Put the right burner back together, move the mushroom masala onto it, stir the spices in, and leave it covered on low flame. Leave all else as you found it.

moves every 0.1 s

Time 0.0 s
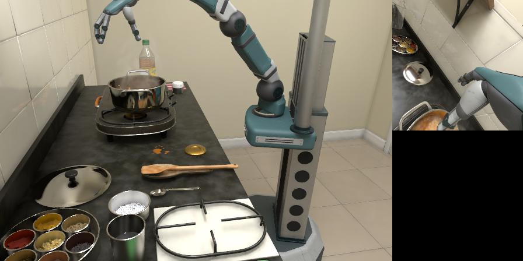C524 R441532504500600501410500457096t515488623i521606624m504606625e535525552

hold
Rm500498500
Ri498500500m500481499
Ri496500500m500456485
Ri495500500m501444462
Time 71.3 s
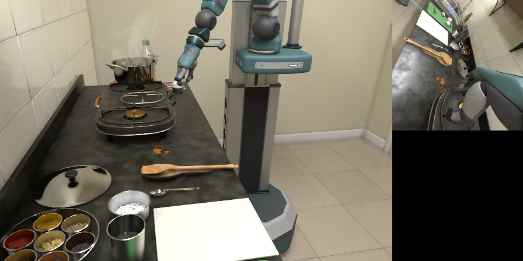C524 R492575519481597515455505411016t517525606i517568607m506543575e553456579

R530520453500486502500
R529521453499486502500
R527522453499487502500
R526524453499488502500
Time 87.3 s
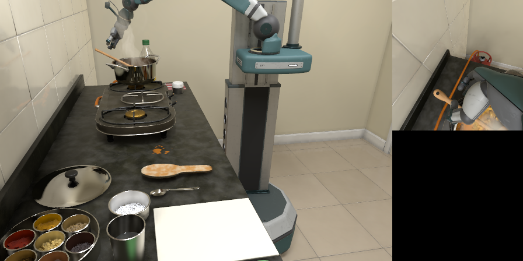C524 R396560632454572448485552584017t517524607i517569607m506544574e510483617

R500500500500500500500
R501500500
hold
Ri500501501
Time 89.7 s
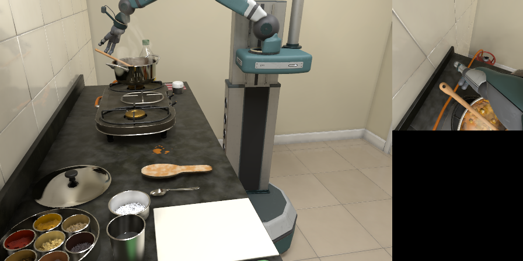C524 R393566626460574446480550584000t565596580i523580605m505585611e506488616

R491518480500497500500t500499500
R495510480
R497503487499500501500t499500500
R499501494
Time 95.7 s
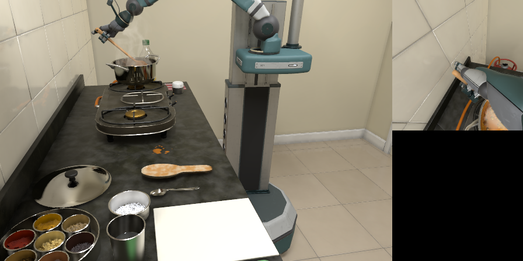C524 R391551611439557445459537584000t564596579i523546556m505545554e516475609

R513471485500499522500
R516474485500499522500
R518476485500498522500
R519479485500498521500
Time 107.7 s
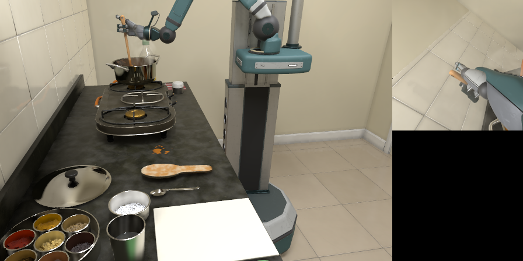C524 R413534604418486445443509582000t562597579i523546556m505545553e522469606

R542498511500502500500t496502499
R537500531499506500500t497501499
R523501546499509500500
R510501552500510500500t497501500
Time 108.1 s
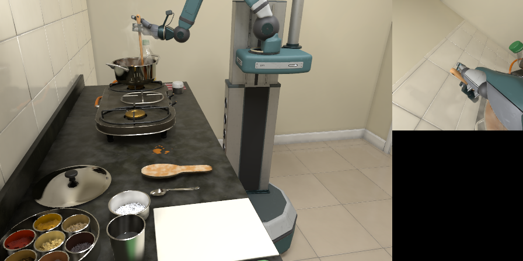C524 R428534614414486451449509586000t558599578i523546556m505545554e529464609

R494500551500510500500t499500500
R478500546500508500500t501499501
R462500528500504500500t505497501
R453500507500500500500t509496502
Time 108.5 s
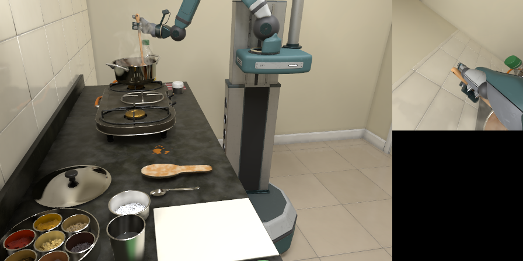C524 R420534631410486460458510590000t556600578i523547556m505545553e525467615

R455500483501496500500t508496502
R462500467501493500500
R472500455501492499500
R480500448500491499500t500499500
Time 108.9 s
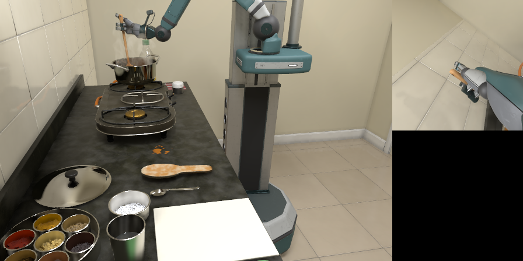C524 R404534620413486452451509587000t564596580i523547556m505545553e518473612

R491499445500491500500t497501500
R502500445500491500500t496502499
R516499449500492500500t494503499
R530499457500493500500t495503499
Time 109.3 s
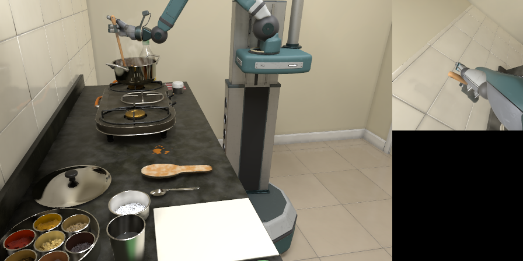C524 R404534599420486442441510580000t560598579i523546556m505545553e518473605

R543499475500496500500t495502499
R549500495
R546500517500503500500
R539500534500506500500t498500500
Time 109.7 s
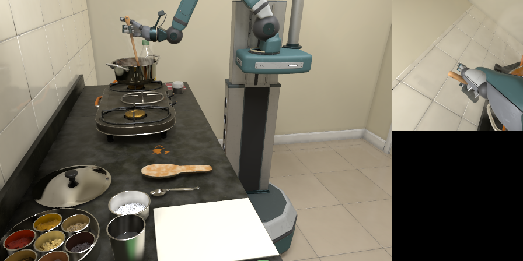C524 R422534595421486440439509579000t556600578i523546556m505545554e526466603

R528500545500509500500
R519500551500510500500
R508500554500511500500
R498501554500511500500t503499500
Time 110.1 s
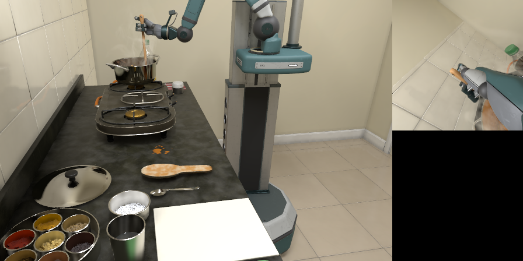C524 R430534615414486451450509586000t554600578i523546556m505545554e530463610

R482500548500509500500t506498501
R468500537500506500500t508497502
R458500513500501500500t509496502
R457500488500497500500
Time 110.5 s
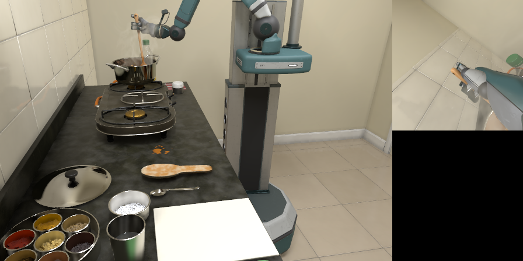C524 R419534629410486458457510590000t561598579i523547556m505545553e525467614

R464500466500493500500
R475500454501492500500
R490500448501491500500t498501500
R504499451500492500500t496502499
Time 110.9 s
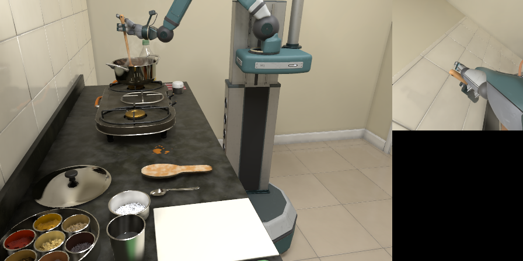C524 R408534613415486449447509584000t564596580i523547556m505545553e520471609

R524499473
R539499501500500500500t496502499
R539500527500505500500t495502499
R529500540500508500500t495502499
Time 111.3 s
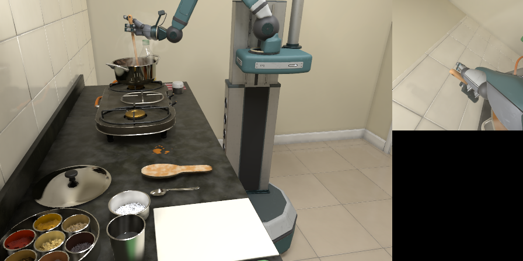C524 R421534610416486448447509584000t559598579i523547556m505545553e526466608

R508501547500509500500
R489500545500508500500
R469500528
R457500506500500500500t499500500
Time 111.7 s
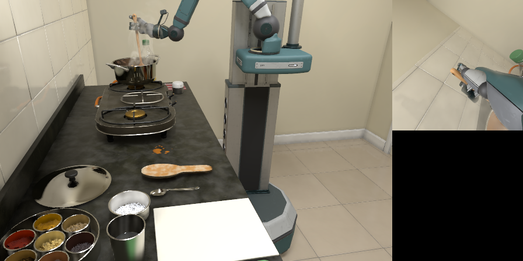C524 R418534626411486457455510589000t555600578i523547556m505545553e525468614

R457500481500496500500t502499501
R465500464500493500500t503499501
R477499452501492500500t501499500
R488500447501491500500t499500500
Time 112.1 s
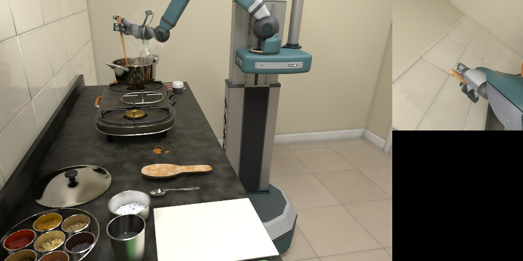C524 R403534614415486449448509585000t557599578i523547556m505545553e518473610

R501500446500491500500
R514500449500491499500t498501500
R531499461500493499500
R544499476500496500500
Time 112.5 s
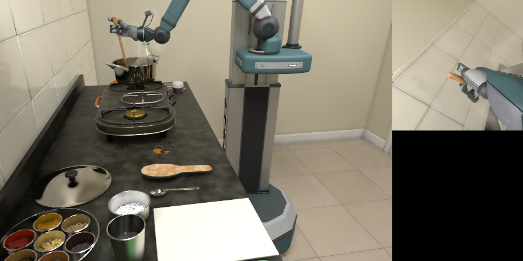C524 R408534594421487440439509578000t555600578i523546556m505545554e520471603

R549500499500500500500
R546500519500503500500
R537499536500507500500
R528499546499509500500
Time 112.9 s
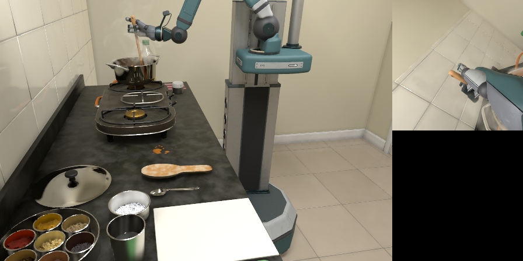C524 R426534600419487443441509581000t554600578i523546556m505545553e528464605

R518500551500510500500
R510501552500510500500
R503500545500509501500
R499500536500507500500t503499501
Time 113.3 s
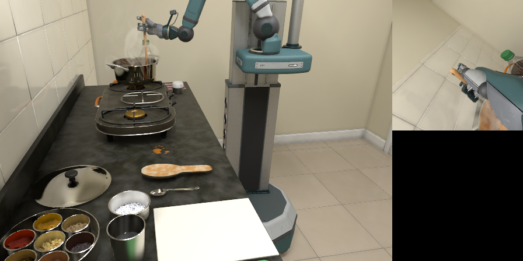C524 R431534618413486453452510587000t554600578i523546556m505545554e530463611

R498500521500504500500t506497501
R499500509t508496501
Rt509496501
hold
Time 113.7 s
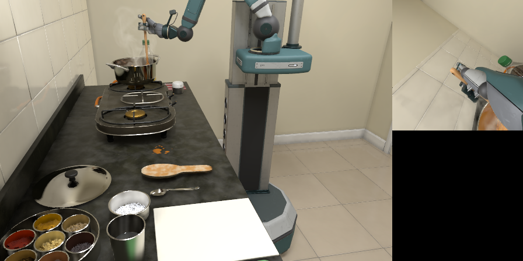C524 R431534625411486457456510589000t560598578i523546556m505545553e530464613

hold
hold
Rt501499501
hold
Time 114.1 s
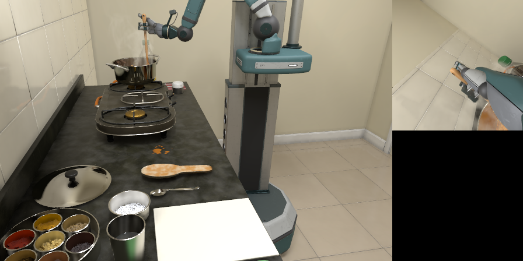C524 R431534625411486457456510589000t564597579i523547556m505545553e530464613

hold
hold
hold
hold
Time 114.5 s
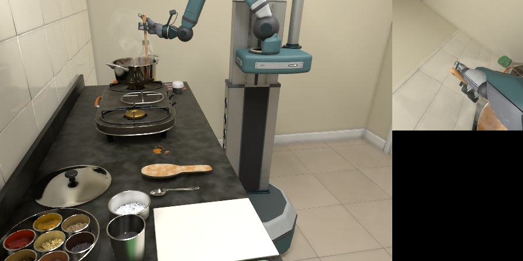C524 R431534625411486457456510589000t564596579i523547556m505545553e530464613

hold
hold
hold
hold
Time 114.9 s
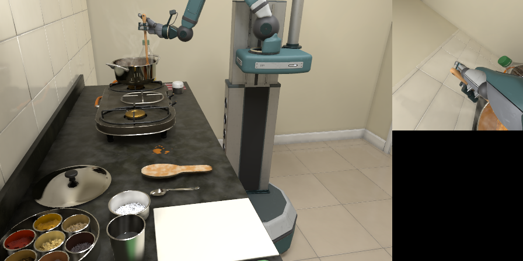C524 R431534625411486457456510589000t564596579i523547556m505545553e530464613

hold
hold
hold
R492500514500502500500
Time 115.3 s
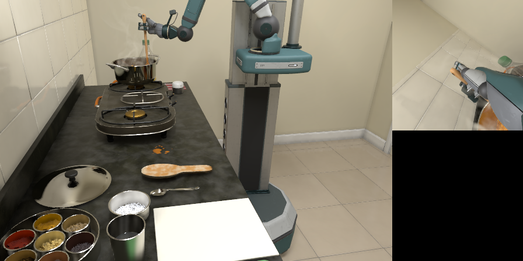C524 R431534625411486457456510589000t564596579i523547556m505545553e530464613

R482501527500504500500
R467501528501504499500
R456500517501501499500
R452499497500498500500
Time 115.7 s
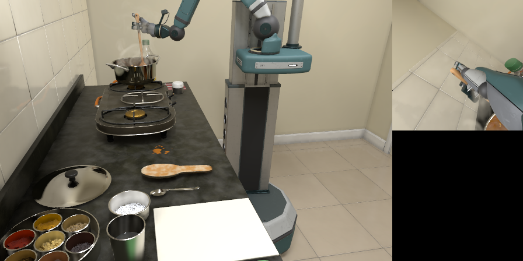C524 R419534634409487461460509591000t564596579i523547556m505545553e525468616

R455500478500495500500
R464500462500492500500t498501500
R475499452500491500500
R489499446500491500500t497501500
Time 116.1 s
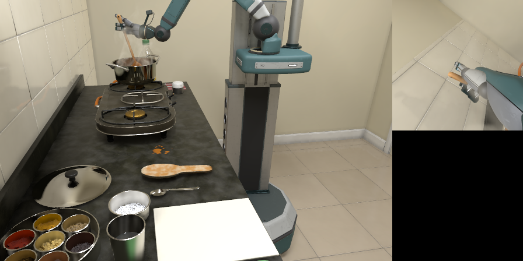C524 R404534624412486454453510588000t563596580i523547556m505545553e518473612

R502500447501491500500
R520500458500493500500t498501500
R535500475500496500500t497501499
R541499503500501500500
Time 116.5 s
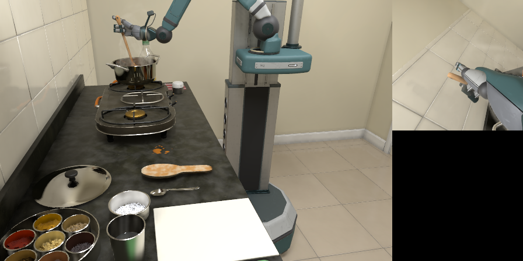C524 R410534604418487445443510582000t560598579i523546556m505545553e521470607

R538499528500505500500
R531499543500508500500t496502499
R523500548500509500500
R506500549500509500500
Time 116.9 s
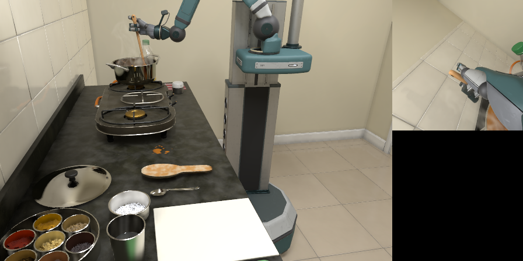C524 R423534619413487453452510587000t556599578i523547556m505545553e527466611

R486500546500508501500
R466500529
R454501507500500500500
R456500482500496499500
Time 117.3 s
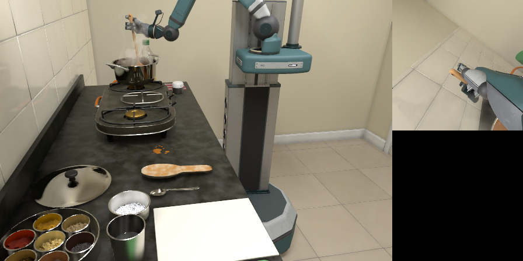C524 R412534630410486458457509590000t555600578i523547556m505545553e522471615

R464500464500493499500
R476499452500491500500
R485499447500491500500
R496500445500491500500
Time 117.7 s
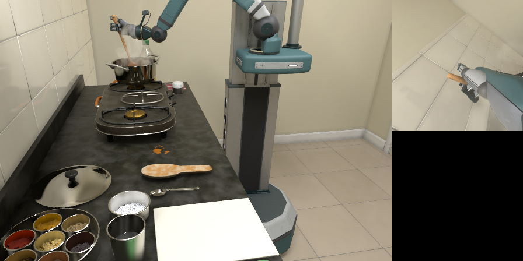C524 R400534613415486449447510584000t555600578i523547556m505545553e517474610

R507500445500491500500
R522499449500492500500
R534499459500493500500
R545500480
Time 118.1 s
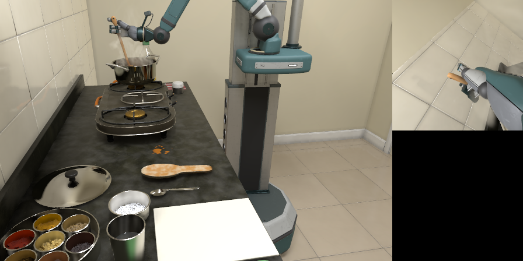C524 R408534593422486439438510578000t555600578i523546556m505545553e520471603

R548500502500500500500
R542500524500504500500
R530500540500507500500
R514500550500510500500
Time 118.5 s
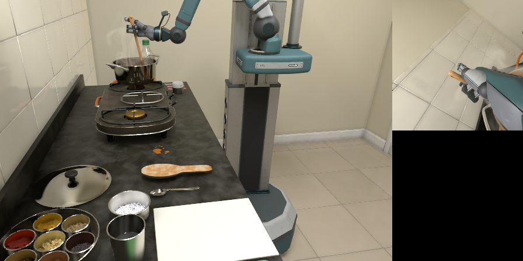C524 R424534600419486443442510581000t555600578i523546556m505545553e527465605

R500500552500510500500
R479500541500507500500
R462501524500504500500
R453500501500499500500
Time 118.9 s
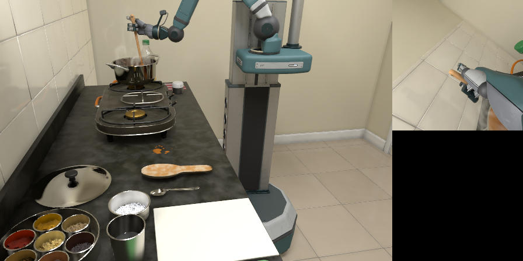C524 R418534616414486451450510586000t555600578i523547556m505545553e524468610

R456500482500496500500
R469499464500493500500
R485500453500492500500
R504500449500491500500
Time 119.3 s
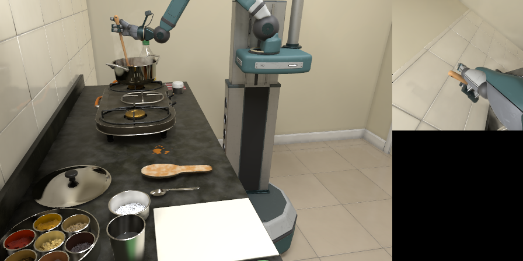C524 R404534604418486444443510582000t555600578i523547556m505545553e518473606

R522499454501492500500
R539499470501495500500
R548499489
R548500512499502500500
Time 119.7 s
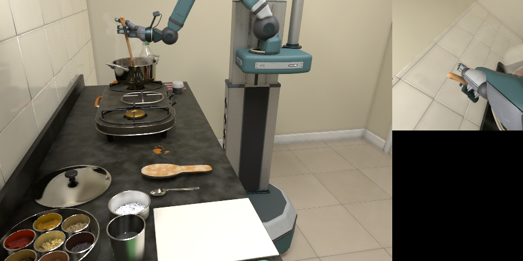C524 R415534591422487438437509577000t555600578i523546556m505545553e524467602

R542500531499505500500
R531500544500508500500
R522500551500510500500
R511500554500511500500
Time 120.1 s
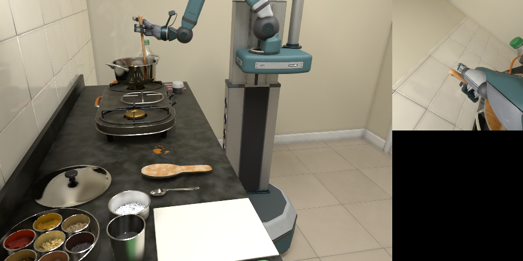C524 R430534604417487445444509582000t555600578i523546556m505545554e530463607

R501500556500511500500
R487500553500510500500t502499501
R474501546500508500500t505497501
R462501524500503500500t508496502
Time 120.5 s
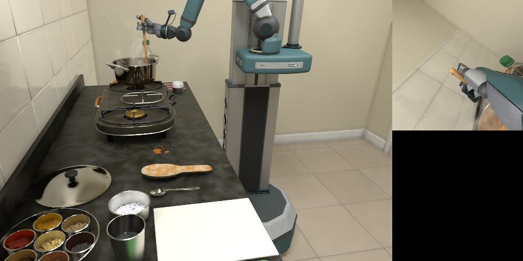C524 R429534626411486457456509589000t555600578i523546556m505545554e528465614

R456500499500498500500t508496502
R463499473500494500500t506497501
R476499457500492500500
R491499447500491500500t497501499
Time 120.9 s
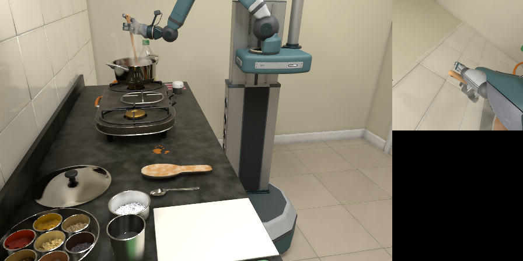C524 R413534620413486453451509587000t564596580i523547556m505545553e522470612

R503500446500491500500t495502499
R521500455500492499500t494503499
R535499470500495500500t494503499
R542499498500500500500
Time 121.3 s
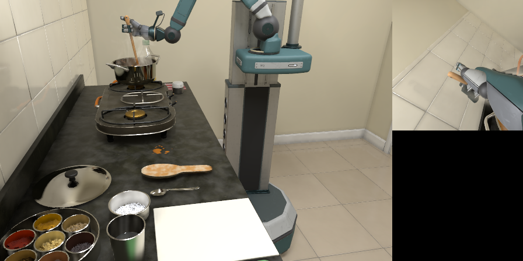C524 R419534603418486444443509581000t558599579i523546556m505545553e525467606

R539500523500505500500
R528500542500508500500
R516500550500510500500t499500500
R500500554500511500500
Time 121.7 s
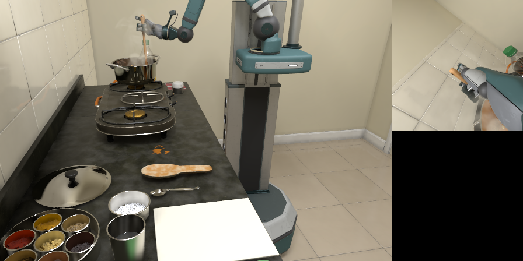C524 R431534616413486452451509587000t555600578i523546556m505545553e530463610

R487500552500510500500t502499500
R471500544500507500500t505498501
R461500532500504500500t508497502
R460500516t508496502
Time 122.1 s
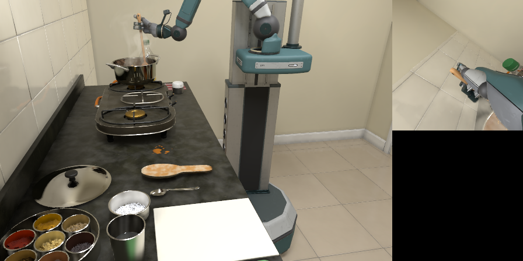C524 R421534634409486461460509591000t558599579i523547556m505545553e526467616

R467500503500499500500t506497501
R482500498
R494500499
hold
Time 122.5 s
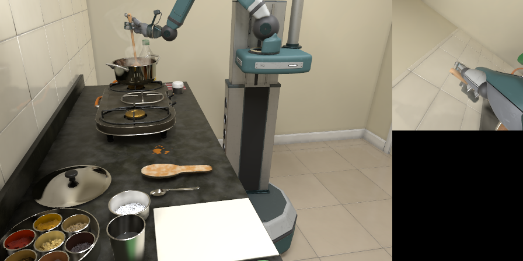C524 R412534634409485460459510591000t563596579i523547556m505545553e522471617

hold
hold
hold
hold
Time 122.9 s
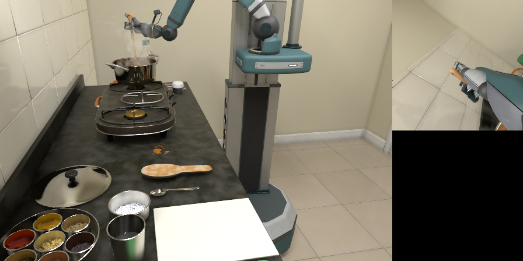C524 R412534635409486460459510591000t564596579i523547556m505545553e522471617

hold
hold
hold
hold
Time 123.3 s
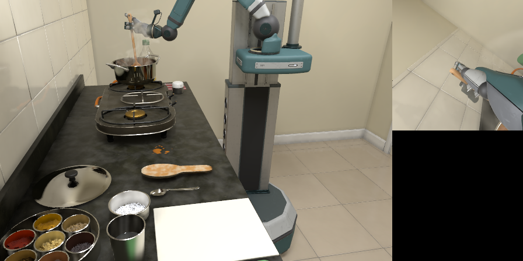C524 R413534635409486460459510591000t564596579i523547556m505545553e522471617

R489501489501498499500
R478501476501495499500
R473501462500493500500
R477501454500492500500t499500500
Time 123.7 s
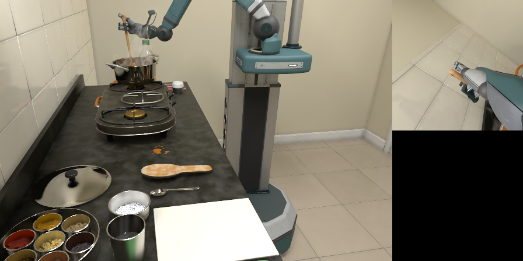C524 R405535626412486455454509588000t564596579i523547556m505545553e519473614

R486500448500491500500t496502500
R497500447500491500500
R513500451500492500500t495502499
R528499462500494500500
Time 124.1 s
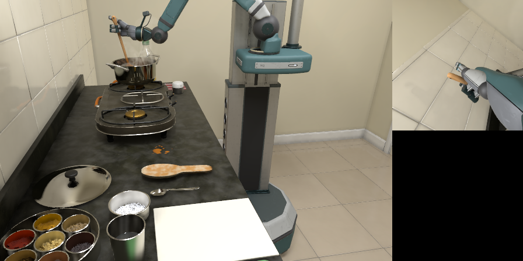C524 R403535606418486445444509582000t560598579i523547556m505545553e518473607

R537499489500498500500
R538499516500503500500t496501499
R534500537500507500500
R527500546500509500500t497501499
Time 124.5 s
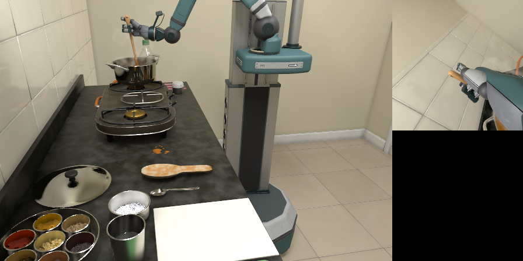C524 R417535606417486446445509583000t556599578i523547556m505545553e524467608

R515500550500509500500
R501500550500509500500
R479500540500507500500
R462500525
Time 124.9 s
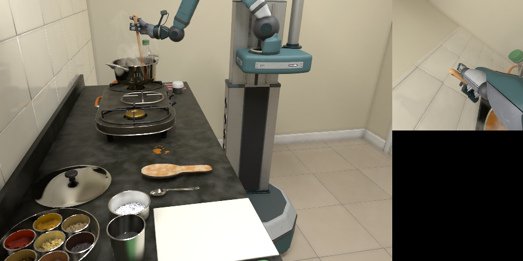C524 R419535627411486457456509589000t554600577i523547556m505545553e525468614

R456500499500499500500
R460500476500495500500
R470500459500493500500
R480500451500492500500
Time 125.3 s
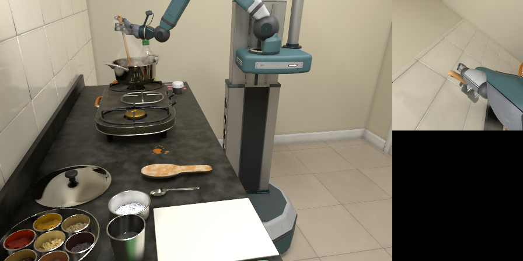C524 R403535620413486452451509587000t554600577i523547556m505545553e517474612

R491500447500491500500
R501499446500491500500
R515499449500492500500
R527500454500492500500
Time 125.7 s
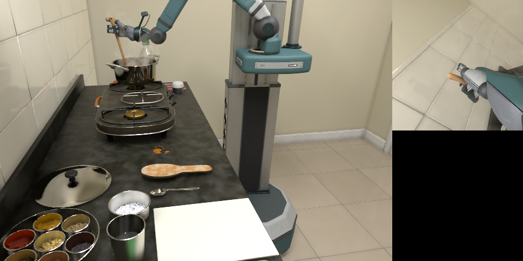C524 R401535602419486443442509581000t554600577i523546556m505545553e517474605

R539500468500494500500
R547499485
R547499508500501500500
R540500528500505500500
